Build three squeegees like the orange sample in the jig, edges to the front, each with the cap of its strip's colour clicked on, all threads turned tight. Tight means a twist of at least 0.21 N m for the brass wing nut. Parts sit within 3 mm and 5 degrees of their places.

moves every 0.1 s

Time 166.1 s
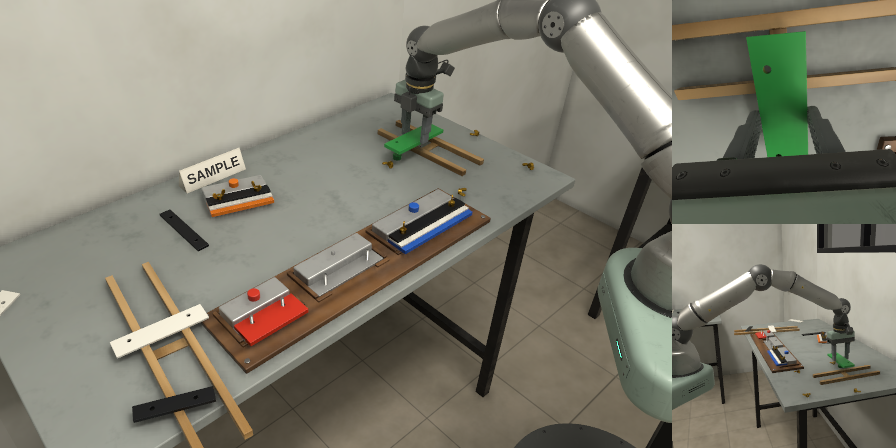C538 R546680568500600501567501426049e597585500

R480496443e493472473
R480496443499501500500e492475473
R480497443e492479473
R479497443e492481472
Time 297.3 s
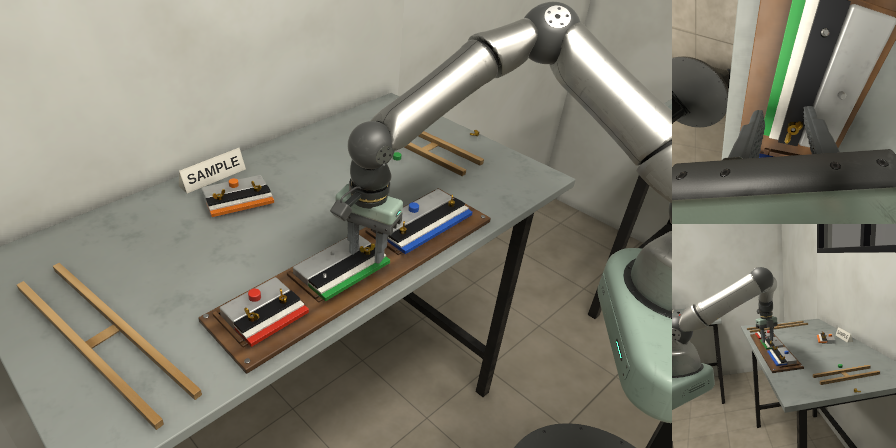C538 R512681460500600500417500556042e588590497

R498500512500547500500e501490494
R501500512500552500500e503486492
R503500509500545500500e503487493
R503500505500532500500e503490495
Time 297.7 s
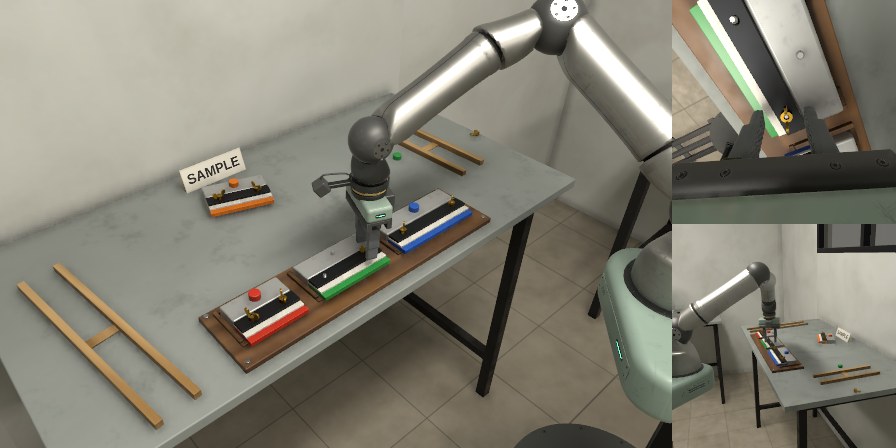C538 R512681464500600500473500596042e589585494

R503500503500518500460
R501500501500507500460
R500501500500501500469
hold
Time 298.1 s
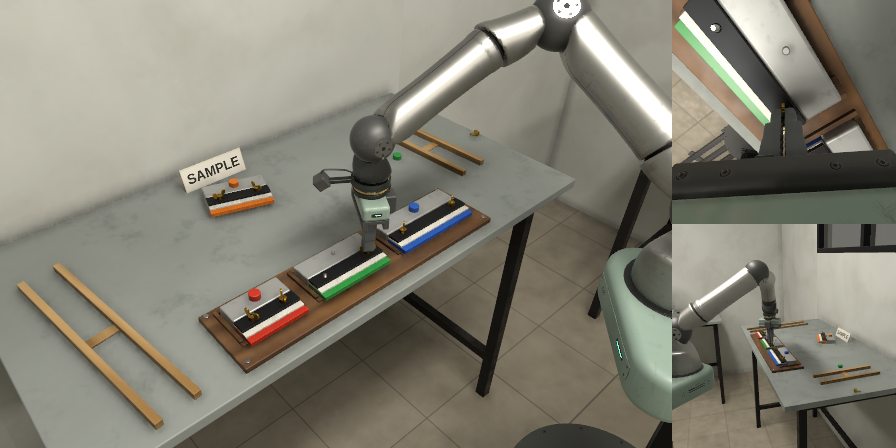C538 R513681465500600500484500599002e589583493

R500501500500509500500
R500501500500525500500
R500501500500540500500e498490489
R500501500500551500500
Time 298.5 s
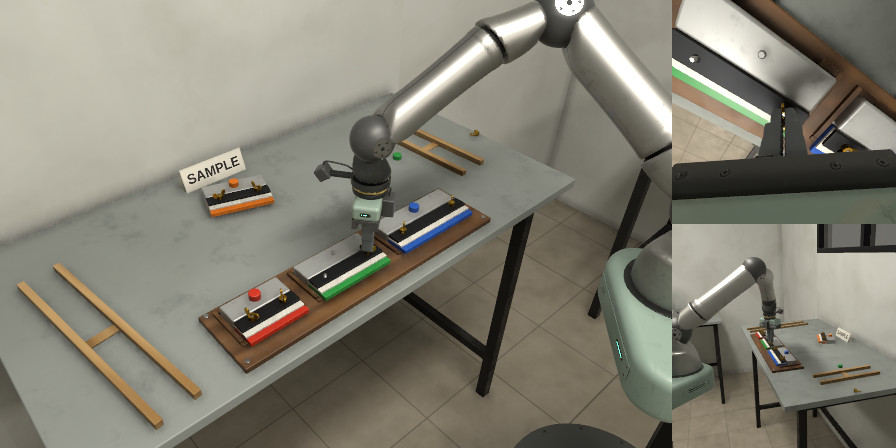C538 R513681465500600500529500596002e589580490

R500501500499556500500e497486484
R500501500500558500500
R500501500500554500500e497488483
R500501500500547500500
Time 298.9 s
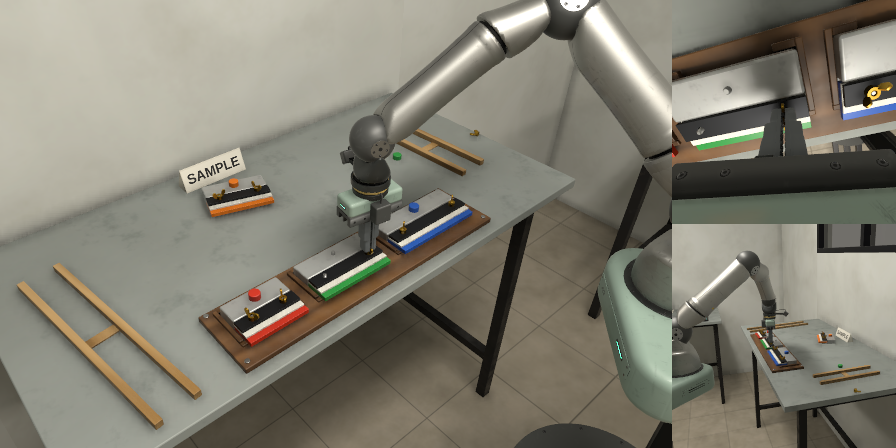C538 R513681465500600500590500544002e587574482

R500501500500533500500
R500501500500516500500
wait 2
R500501500500501500533
R500500500
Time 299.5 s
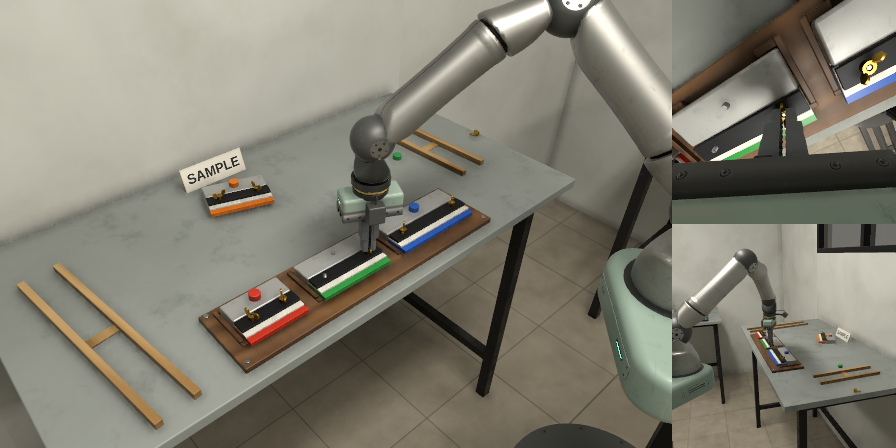C538 R513681465500600500597500524003e587572479

hold
hold
hold
hold
hold
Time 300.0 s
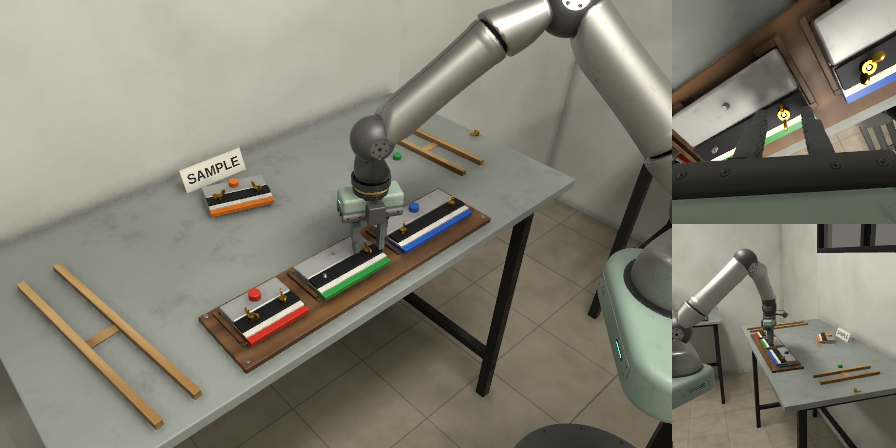C538 R513681465500600500597500524036e587572479

hold
R500498500
R500493501500501500500
R502487504500502500512
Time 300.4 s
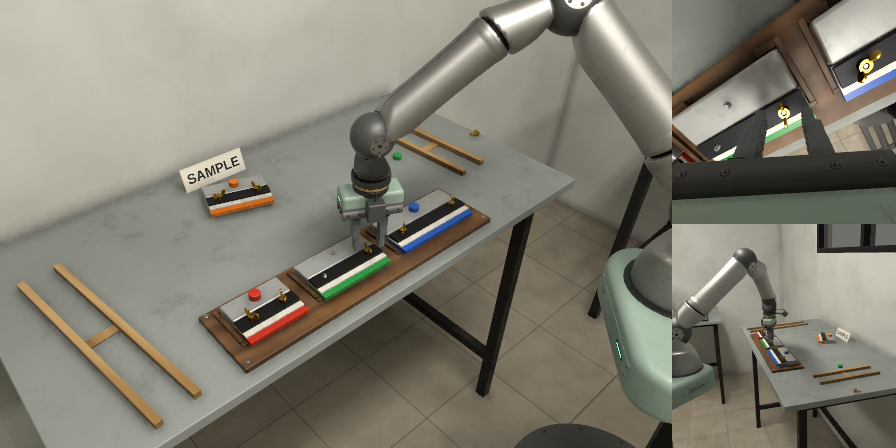C538 R513679465500600500597500522036e587571479

R508486515500508500500e514492504
R515489527500515500500e519490507
R523494540500521500500e522489507
R528499548500526500500e524490508
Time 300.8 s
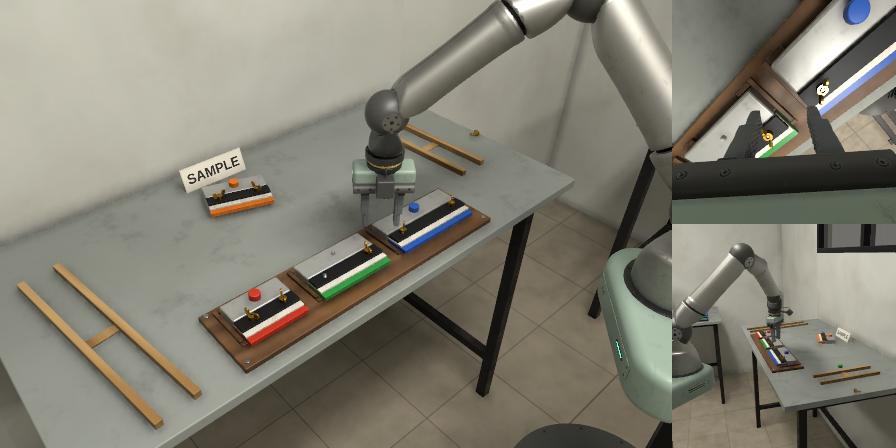C538 R521675479500600500600500497048e595567481

R530501552500528500500e524492509
R531502554500529500500e522494509
R531501554500530500500e520496509
R531501554500530500500e519498510
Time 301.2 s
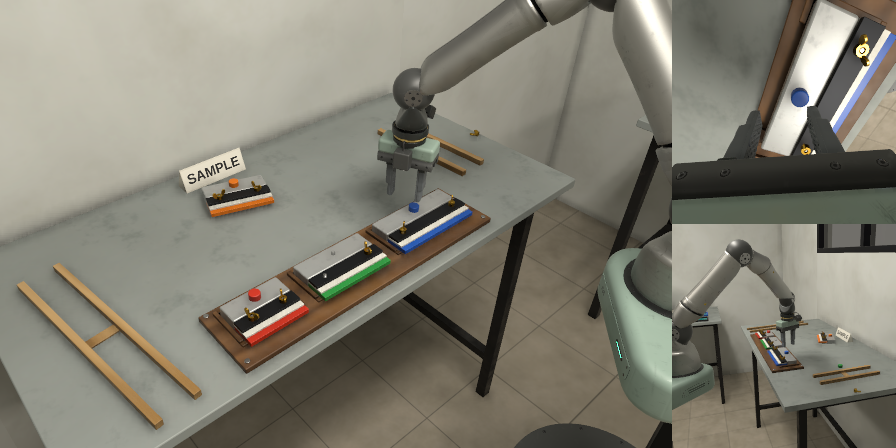C538 R535676503500600500588500453048e605564485

R531501554500529500500e517500510
R531501554500529500500e515502510
R531502553500529500500e513503511
R531502554500529500500e512505513
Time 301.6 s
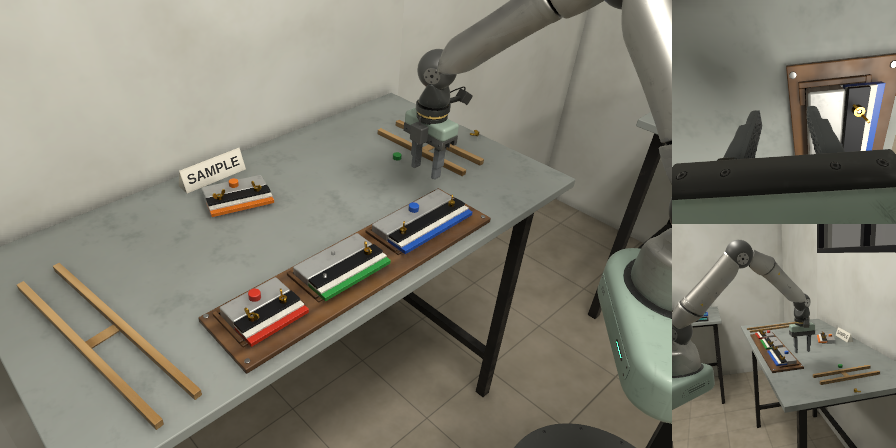C538 R547676524500600500563500422048e613565490

R530501554500529500500e511508514
R530501553500529500500e510510514
R531501553501529500500e508511515
R531502554501529499500e507513516
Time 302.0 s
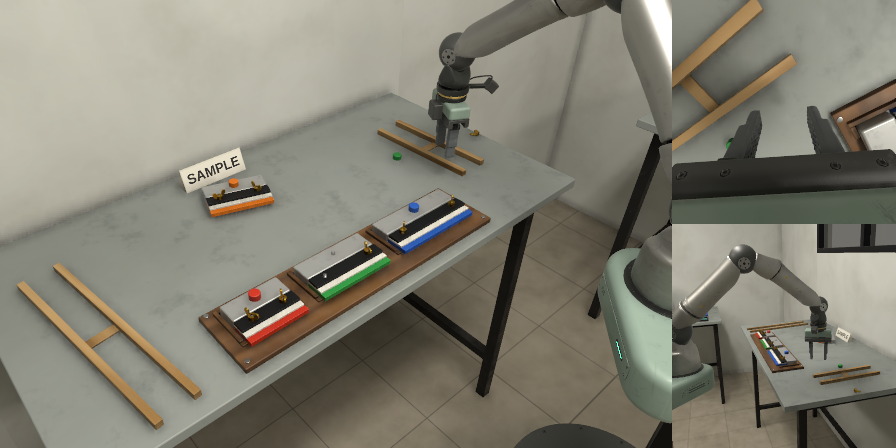C538 R562677551500600500517500401048e617569496

R531501554500529500500
R531502554500529500500
R531501553500529500500
R530501553500529500500e505526520
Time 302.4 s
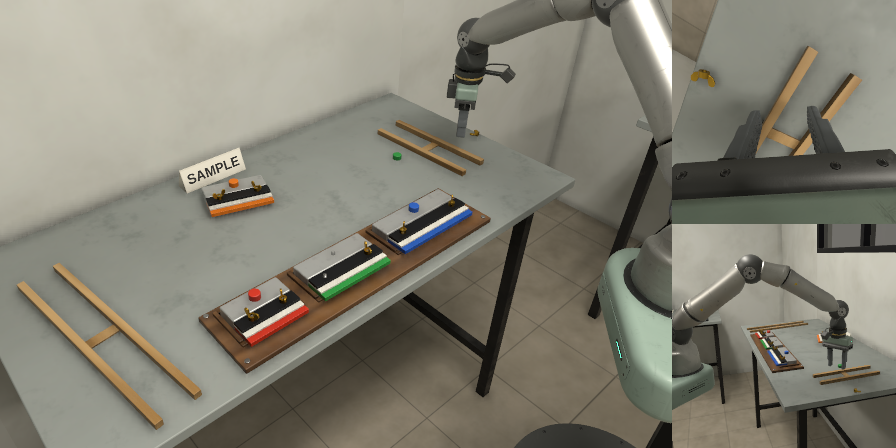C538 R576677574500600499472499404048e619578504

R529501550501527500500e505528521
R526502546501524500500e503529519
R520505536501520500500e501527517
R516510527500515500500
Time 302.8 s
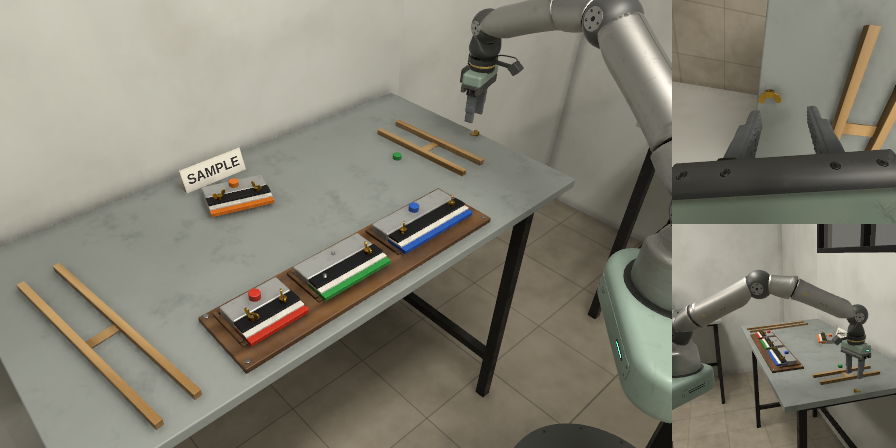C538 R587679593500600500441500419048e621590513

R509512516500508500500
R503512506501503500500
R500507501
hold
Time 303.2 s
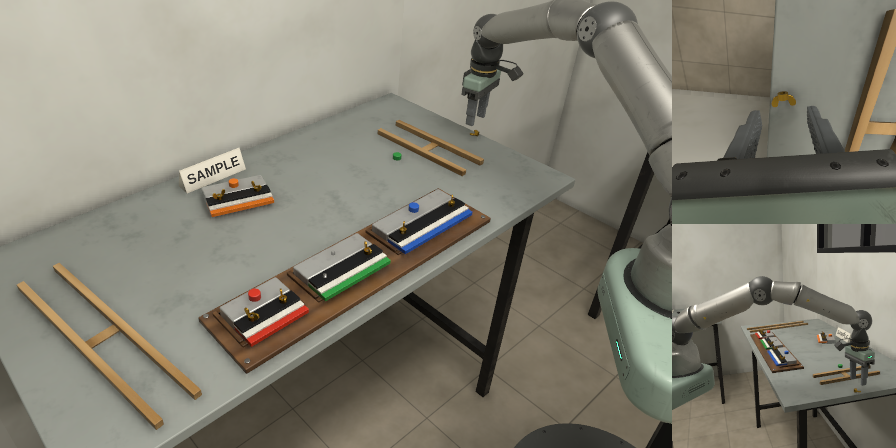C538 R588683596500600500437500423048e621596516

hold
hold
R500505500
R500511500500499500500
R500517499
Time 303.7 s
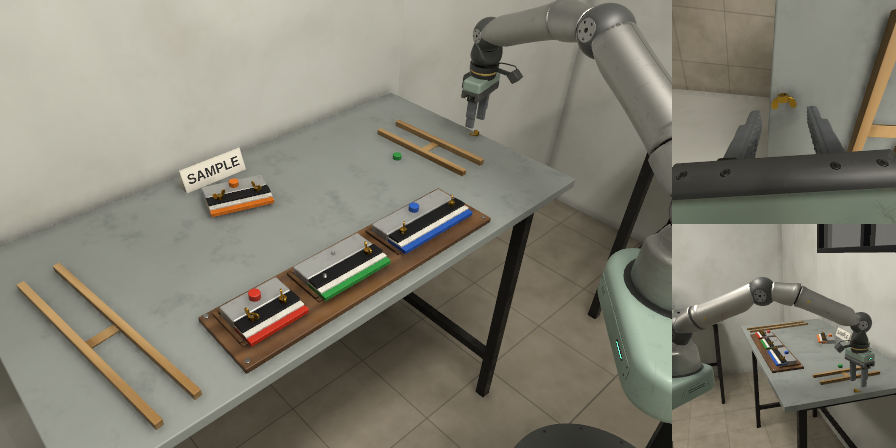C538 R588686596500600500437500422048e621597516

R501520499500499500500
R501518500500499500500
R500512500
R499505500500499500500
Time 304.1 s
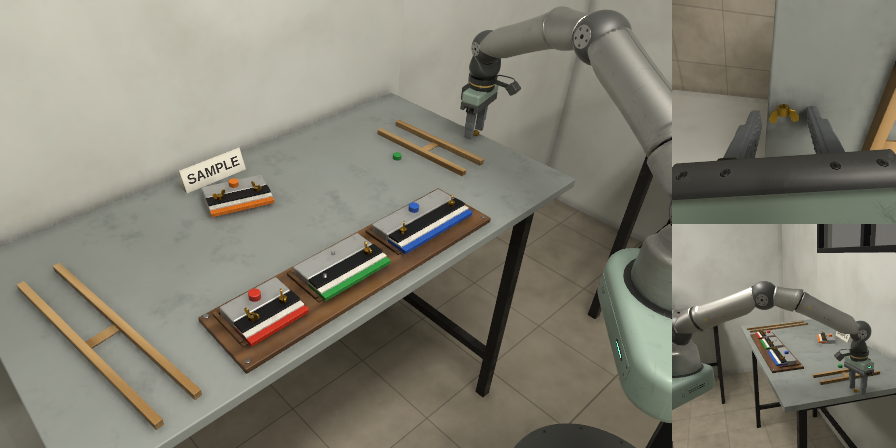C538 R589693595500600500438500422048e620600517

hold
hold
R500500500500500500493
hold
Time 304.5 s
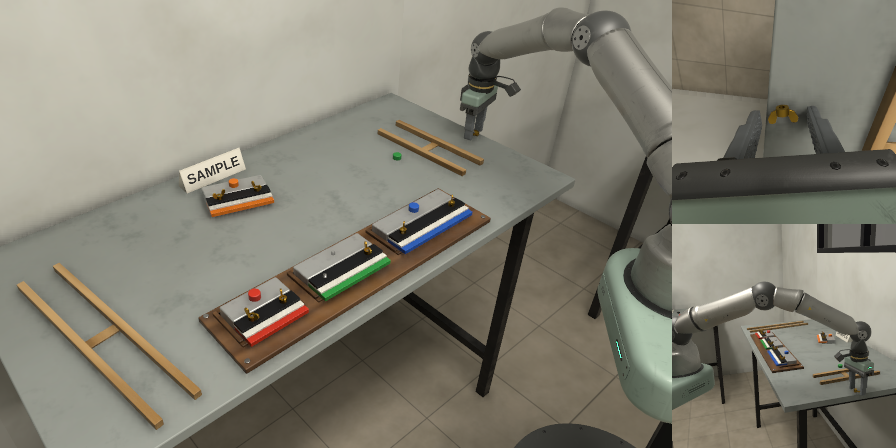C538 R588693595500600500439500421048e620600518

R500500500500500500493
hold
R501500500500500500493
hold
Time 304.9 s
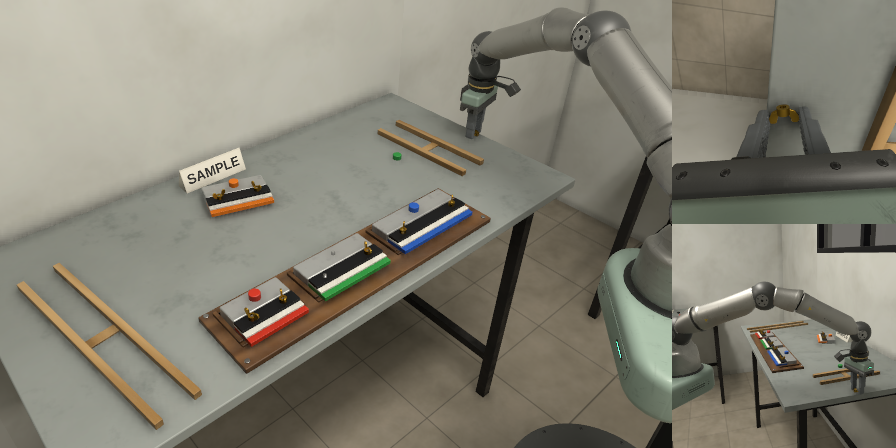C538 R588693595500600500439500421031e620600518

R500500500500500500493
hold
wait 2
R500494500
R500489499500497500500
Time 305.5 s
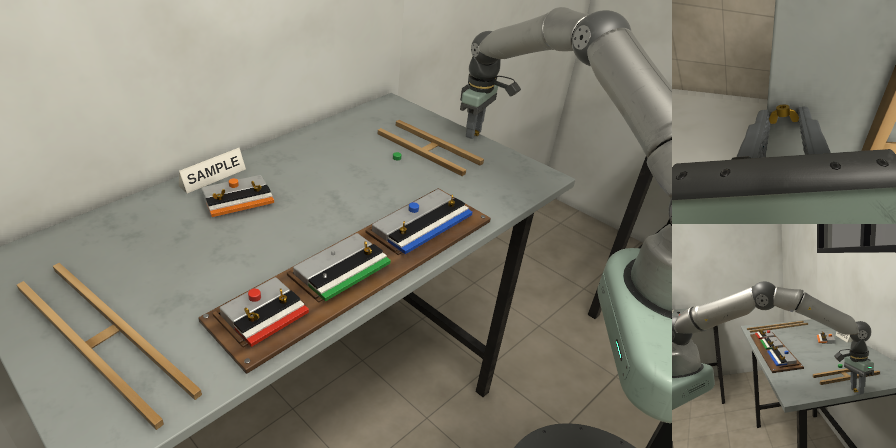C538 R588692595500600500439500421031e620600517

R499488496500487500500
R498491494500478500500
R497495492500472500500e508492498
R496498490500468500500e509493499
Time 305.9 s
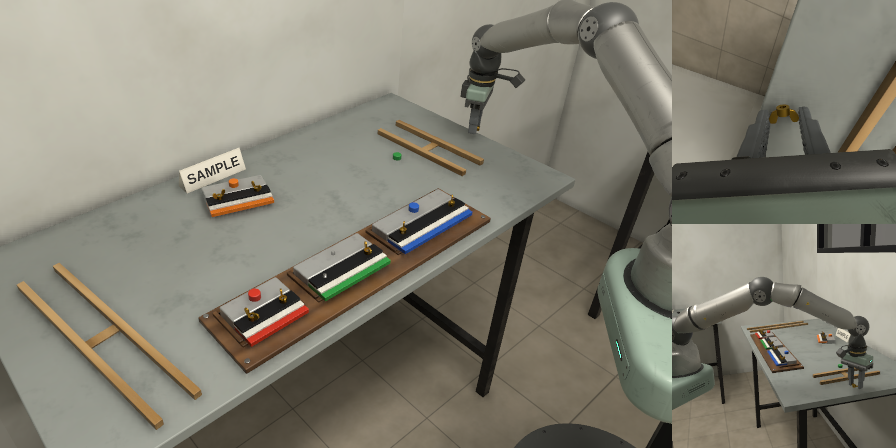C538 R588688593500600500465500406031e622596516

R496500490500467500500e507494499
R496500490500467500500e506494499
R496500490500467500500e507495500
R497500490500467500500e507495499
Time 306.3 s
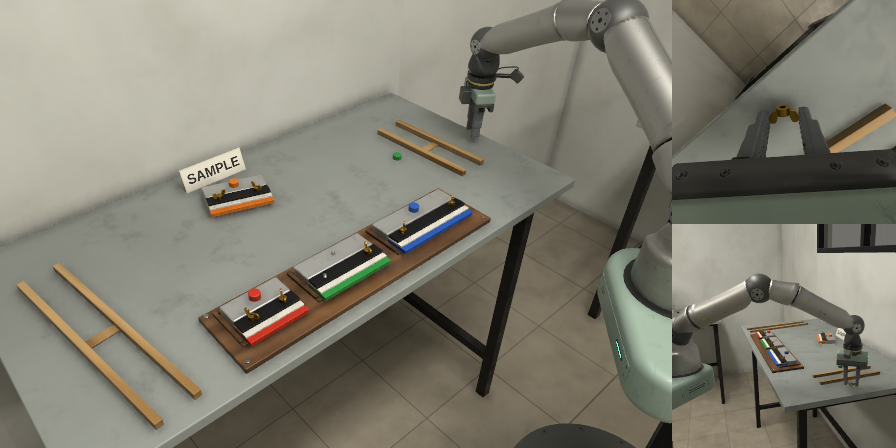C538 R586688588500600500516500401031e626593515

R496500490500467500500e507496499
R496500491500467499500e507497500
R497500491500467499500
R496501490500467500500
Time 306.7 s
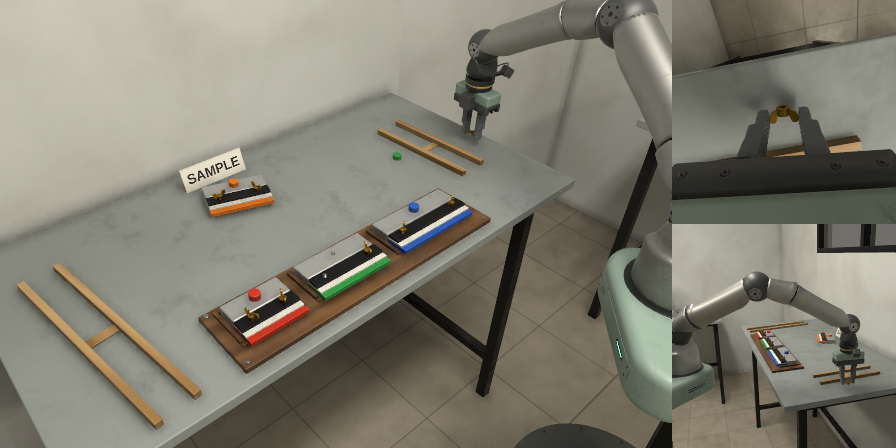C538 R584688584500600500562500422031e628591515

R496501491500469500500
R497501492500472500500
R498505493499478500500
R499509496500485500500
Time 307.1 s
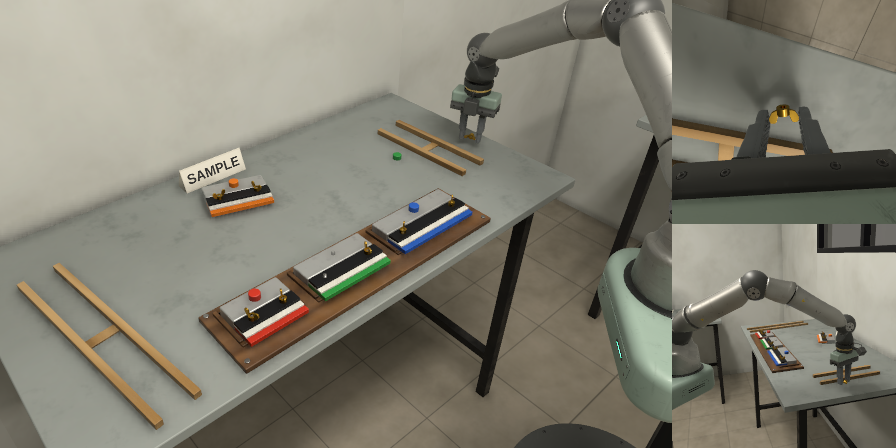C538 R583689581500600500589500454031e631590515

R499512498500492500500e504507504
R499510499
R500506500
hold
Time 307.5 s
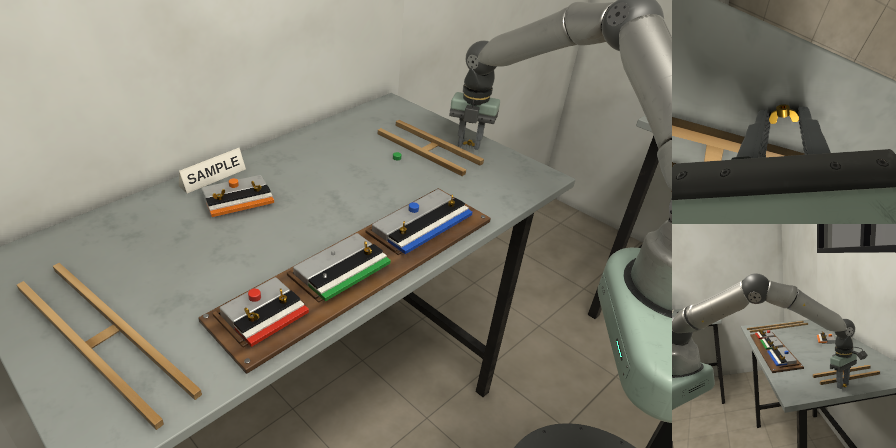C538 R583693580500600500592500461031e632593516

hold
R500501500500500500517
hold
R500500500
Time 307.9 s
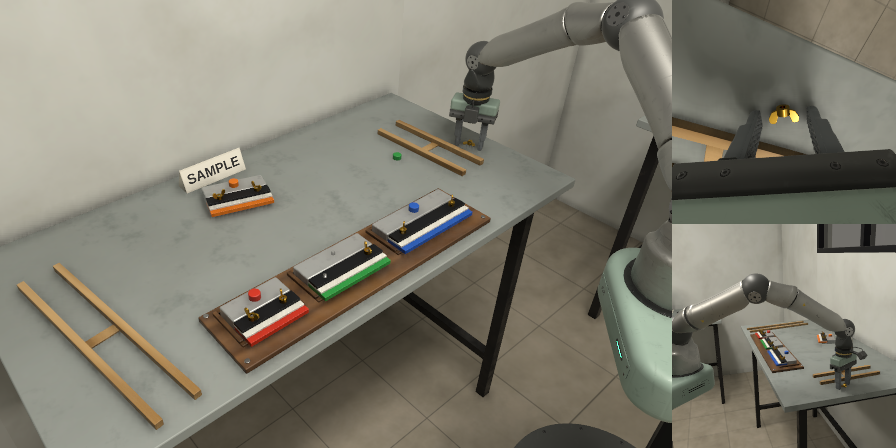C538 R583693580500600500592500461048e631593516

hold
R500496500
R500489500501500500500
R500484501508500497500
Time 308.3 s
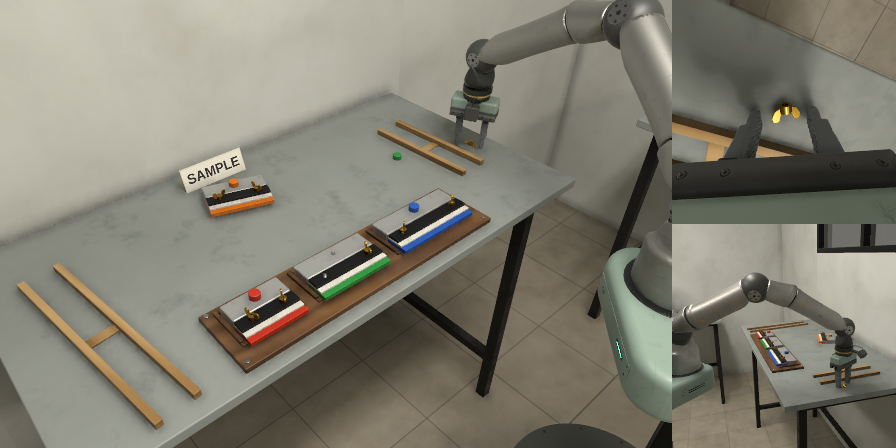C538 R583691580500600501592500461048e632591515

R501483502518500492500
R501486502526500488500
R502489502531500487500e457466465
R501491502531500487500e450476464
